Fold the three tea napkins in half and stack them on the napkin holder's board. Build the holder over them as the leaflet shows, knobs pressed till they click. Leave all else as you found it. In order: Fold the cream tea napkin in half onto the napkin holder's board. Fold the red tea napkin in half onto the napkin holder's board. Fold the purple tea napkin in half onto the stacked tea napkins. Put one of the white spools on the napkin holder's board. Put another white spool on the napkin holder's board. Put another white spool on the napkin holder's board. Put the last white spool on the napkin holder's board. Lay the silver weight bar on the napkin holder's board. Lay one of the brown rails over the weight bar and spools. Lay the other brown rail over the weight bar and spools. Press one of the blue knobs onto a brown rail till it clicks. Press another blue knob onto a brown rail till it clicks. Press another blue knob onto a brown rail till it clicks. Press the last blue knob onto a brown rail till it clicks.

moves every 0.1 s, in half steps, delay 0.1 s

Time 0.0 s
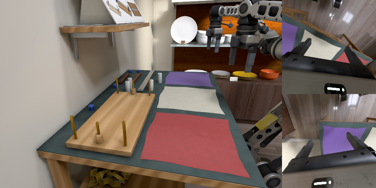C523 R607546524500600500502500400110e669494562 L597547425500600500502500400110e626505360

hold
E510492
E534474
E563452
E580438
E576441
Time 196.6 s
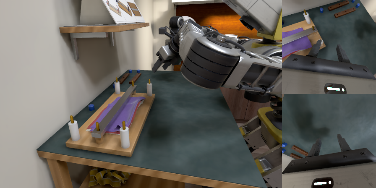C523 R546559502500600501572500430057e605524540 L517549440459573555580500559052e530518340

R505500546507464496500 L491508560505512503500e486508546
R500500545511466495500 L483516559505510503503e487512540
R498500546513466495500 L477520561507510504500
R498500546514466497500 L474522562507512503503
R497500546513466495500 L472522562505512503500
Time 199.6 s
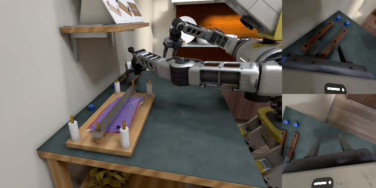C523 R543556540484590540593500537060e616528543 L485572503476560576595500530062e534540398

Re502494500 Le498468499
Re502496500 Le500472500
Le503474503
Le503478505
Le505476505
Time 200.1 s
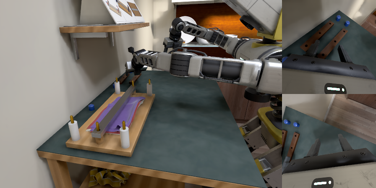C523 R543556540484590540593500537060e616528543 L484572502476560576595500530062e534533399

Le507474504
Le508476506
Le508480506
hold
hold
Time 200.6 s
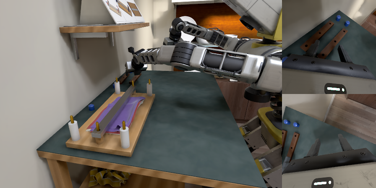C523 R543556540484590540593500537060e616528543 L484572502476560576595500530062e536528400

hold
L500508498
L500516498
L500520500
L500518500
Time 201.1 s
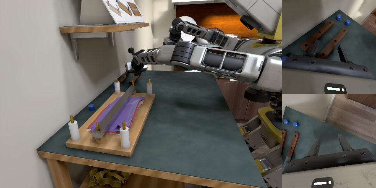C523 R543556540484590540593500537060e616528543 L484574502476560576595500530062e536529400

L500518500
L498518499
L498518500
L500516500
L500518500
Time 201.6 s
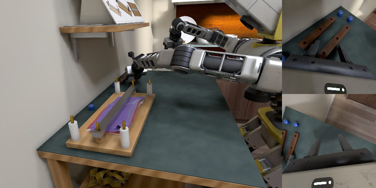C523 R543556540484590540593500537060e616528543 L484579502476560576595500530062e536532401

L498518499
L500510500
hold
L500500500
hold
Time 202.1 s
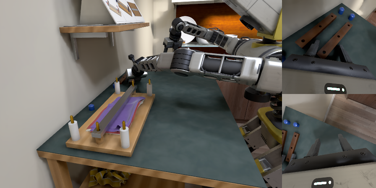C523 R543556540484590540593500537060e616528543 L484582502476560576595500530062e536534401

hold
L509500502500502500496
L517500502500502500492
L519500502
L521500501500500500496
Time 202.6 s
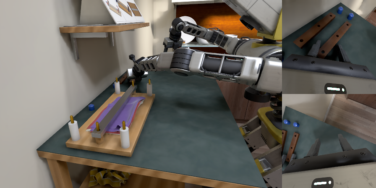C523 R543556540484590540593500537060e616528543 L486582502476560576596500530054e535532400

L521500501
L520500499500500500496
L521502501
L518500500500500500496
L521502501
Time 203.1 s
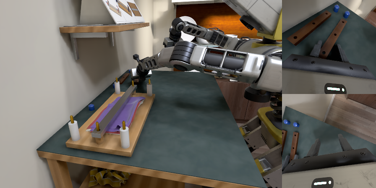C523 R543556540484590540593500537060e616528543 L491582503476560576595500530042e535527399

L519500502500500498495
L519500502
L518500500500500500496
L521500501
L519500502
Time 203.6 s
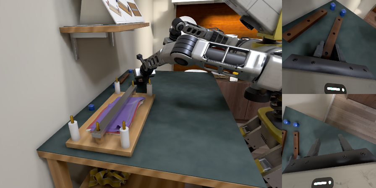C523 R543556540484590540593500537060e616528543 L497582503476560576595500530034e536522399

L513500501
hold
hold
L500500500500500500466
hold
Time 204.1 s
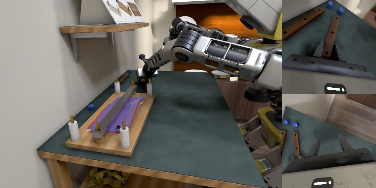C523 R543556540484590540593500537060e616528543 L499582503476560576595500530034e537520399

hold
hold
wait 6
L501488498
L505478495
L509472494
